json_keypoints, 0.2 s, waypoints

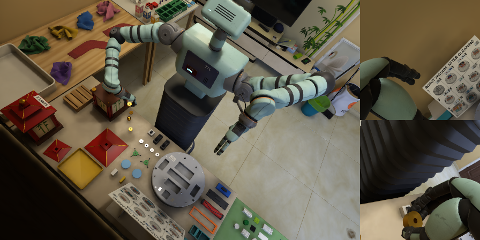R 291 -247 228, 1 0 -100, -55 84 -1, 18, tips 13 24 104, 20 54 105, 5 54 105. L 365 293 640, 1 0 -100, -100 -1 -1, 81, tips 13 10 103, 18 -89 104, 3 -90 105. Base. Camera 816 234 1320, -51 -15 -85, -59 77 22
{"right": {"points": [289.8, -247.1, 348.4, 301.4, -262.8, 228.5, 280.6, -231.2, 228.3], "thumb": [13.3, 23.8, 104.3], "index": [20.1, 54.2, 104.7], "middle": [5.4, 54.2, 105.1]}, "left": {"points": [364.6, 293.3, 760.0, 315.0, 292.7, 639.7, 415.6, 293.3, 640.3], "thumb": [12.7, 10.4, 103.3], "index": [17.8, -89.0, 104.3], "middle": [3.5, -89.5, 105.2]}, "base": [0.0, 0.0, 0.000]}

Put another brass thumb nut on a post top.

{"right": {"points": [320.0, -297.0, 360.9, 325.9, -306.8, 240.9, 314.3, -287.2, 240.9], "thumb": [14.2, 36.7, 100.6], "index": [19.3, 48.9, 103.1], "middle": [4.8, 47.7, 102.6]}, "left": {"points": [364.4, 292.9, 760.2, 314.9, 292.5, 639.8, 415.5, 293.1, 640.5]}, "base": [-0.2, 0.0, 0.000]}
